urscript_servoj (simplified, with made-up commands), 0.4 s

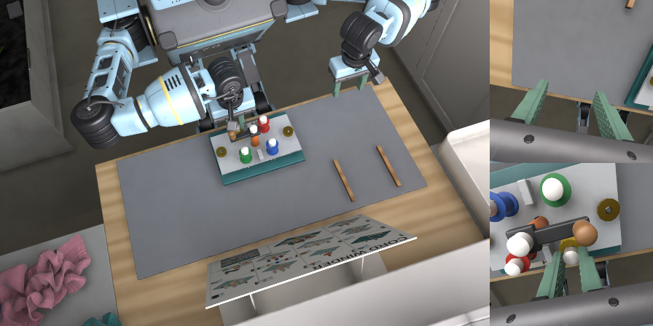R joints 136 23 -85 118 101 -92 96, 405 -43 97, 1 1 -100, -1 -100 -1, 19. L joints 135 59 -77 122 -74 105 -115, 429 267 143, 0 0 -100, -1 -100 0, 60. Torso joints 251. Base. Camera 1017 -133 1062, -45 7 -89, 30 95 -8
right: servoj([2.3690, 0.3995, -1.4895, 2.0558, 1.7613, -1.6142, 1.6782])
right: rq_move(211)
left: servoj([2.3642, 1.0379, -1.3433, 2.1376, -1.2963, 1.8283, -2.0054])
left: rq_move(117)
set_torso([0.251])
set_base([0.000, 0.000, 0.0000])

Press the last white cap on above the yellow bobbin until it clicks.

right: servoj([2.3679, 0.4014, -1.4885, 2.0590, 1.7590, -1.6126, 1.6804])
right: rq_move(186)
